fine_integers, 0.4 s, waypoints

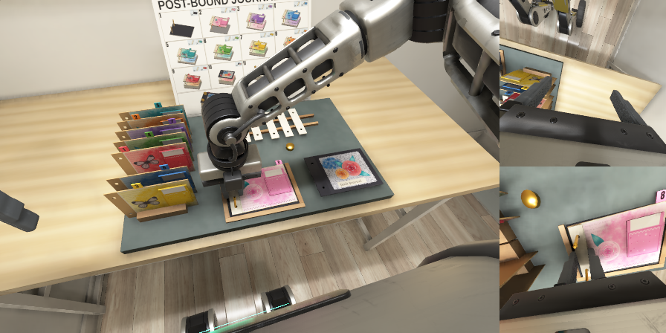R 358 -48 816, 0 0 -100, -6 -100 0, 21. L 280 270 1000, 0 0 -100, 0 100 0, 110. Base. Head -15 54. Camera 110 -19 1252, 56 -15 -81, -26 -96 0
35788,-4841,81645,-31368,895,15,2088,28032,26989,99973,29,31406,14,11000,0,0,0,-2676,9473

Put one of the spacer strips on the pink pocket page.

35778,-4929,81634,-31368,895,15,3588,28024,26981,99977,28,31406,15,11000,-1,3,1,-2653,9466
